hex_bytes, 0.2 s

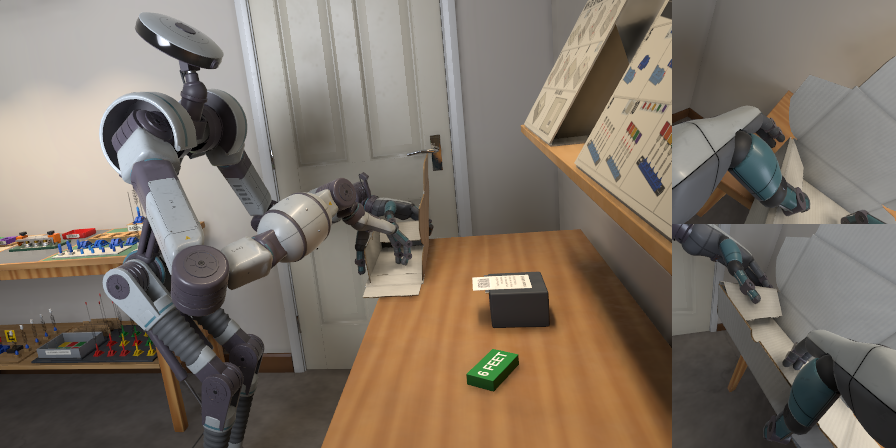R 66 474 1471, 0 100 5, 94 -1 33, 100, tips 22 -1 153, 30 116 155, 6 122 152. L 180 434 1668, 19 42 -89, -94 -16 -28, 97, tips 30 -1 154, 30 -119 155, 6 -119 154. Base. Camera 495, -3 23 97, 99 13 0

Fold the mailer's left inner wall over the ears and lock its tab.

80080080080080080031A8008008008008008008008008008008008008008008001FE7D08237FB7FE812803800800800800800800
